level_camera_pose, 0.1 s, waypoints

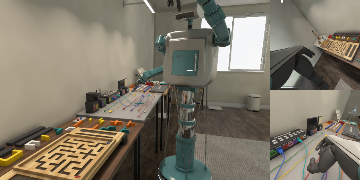R -15 305 1741, -57 82 -2, -3 0 100, 19, tips 17 24 106, 17 72 108, 6 43 75. L 198 -251 928, 0 100 0, 58 0 82, 96, tips 15 12 123, 21 -106 124, 4 -106 125. Base. Camera 436, 0 18 98, 100 0 0
R496576685443582498497500600019t500500500i500500500m500500500 L550437482500600500558500582096t500500500i500500500m500500500 B500500500

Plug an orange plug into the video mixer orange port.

R500580674444581484473501596017t499500500i501495500 L549437482500600500558500582096
